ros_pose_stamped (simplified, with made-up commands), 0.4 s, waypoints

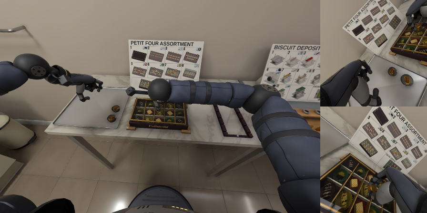R 501 22 67, 0 -1 -100, 100 -6 1, 9, tips 16 31 124, 24 55 125, 7 56 125, -10 43 56, -22 41 51. L 513 331 120, 0 0 -100, -89 45 0, 28, tips 16 -17 107, 16 -77 108, 6 -44 74, -10 -40 66, -22 -39 60. Base. Head 2 48. Camera 129 4 485, 67 3 -74, 4 -100 0
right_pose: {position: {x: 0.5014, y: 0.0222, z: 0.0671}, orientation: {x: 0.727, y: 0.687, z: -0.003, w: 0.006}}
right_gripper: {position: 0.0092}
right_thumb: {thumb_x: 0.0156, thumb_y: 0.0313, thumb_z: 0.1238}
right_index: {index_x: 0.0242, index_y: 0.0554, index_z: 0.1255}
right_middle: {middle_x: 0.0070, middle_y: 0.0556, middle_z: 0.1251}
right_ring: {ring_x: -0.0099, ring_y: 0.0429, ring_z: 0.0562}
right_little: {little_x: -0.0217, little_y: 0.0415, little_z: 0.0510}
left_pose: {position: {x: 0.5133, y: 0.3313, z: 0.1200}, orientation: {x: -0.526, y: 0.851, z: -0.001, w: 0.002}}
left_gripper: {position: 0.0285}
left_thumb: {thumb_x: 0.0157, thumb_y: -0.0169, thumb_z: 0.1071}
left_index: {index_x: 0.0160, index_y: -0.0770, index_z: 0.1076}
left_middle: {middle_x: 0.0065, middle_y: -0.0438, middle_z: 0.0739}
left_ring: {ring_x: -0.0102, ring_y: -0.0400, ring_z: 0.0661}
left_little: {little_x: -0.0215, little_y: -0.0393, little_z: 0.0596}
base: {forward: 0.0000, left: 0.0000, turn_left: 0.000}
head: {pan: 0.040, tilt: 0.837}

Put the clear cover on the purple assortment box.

right_pose: {position: {x: 0.5031, y: 0.0187, z: 0.0645}, orientation: {x: 0.726, y: 0.687, z: -0.017, w: 0.015}}
right_gripper: {position: 0.0000}
right_thumb: {thumb_x: 0.0182, thumb_y: 0.0494, thumb_z: 0.1178}
right_index: {index_x: 0.0212, index_y: 0.0434, index_z: 0.1207}
right_middle: {middle_x: 0.0059, middle_y: 0.0465, middle_z: 0.1202}
right_ring: {ring_x: -0.0101, ring_y: 0.0428, ring_z: 0.0559}
right_little: {little_x: -0.0210, little_y: 0.0406, little_z: 0.0517}
left_pose: {position: {x: 0.5132, y: 0.3309, z: 0.1202}, orientation: {x: -0.526, y: 0.851, z: -0.001, w: 0.002}}
left_gripper: {position: 0.0288}
left_thumb: {thumb_x: 0.0152, thumb_y: -0.0167, thumb_z: 0.1067}
left_index: {index_x: 0.0156, index_y: -0.0770, index_z: 0.1076}
left_middle: {middle_x: 0.0065, middle_y: -0.0438, middle_z: 0.0741}
left_ring: {ring_x: -0.0103, ring_y: -0.0402, ring_z: 0.0654}
left_little: {little_x: -0.0208, little_y: -0.0394, little_z: 0.0590}
